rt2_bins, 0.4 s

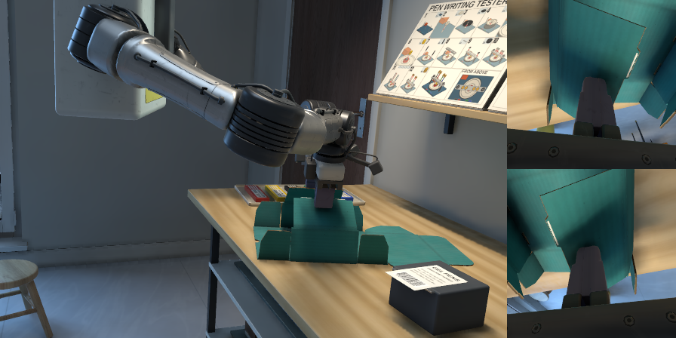R 483 -102 125, -1 19 -98, 6 -98 -19, 0. L 474 38 125, 1 -19 -98, 6 -98 19, 0. Base. Camera 336 -1218 422, -1 98 -21, 100 2 6

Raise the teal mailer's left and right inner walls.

0 132 55 138 101 127 128 254 124 201 138 156 129 128 254 128 128 128
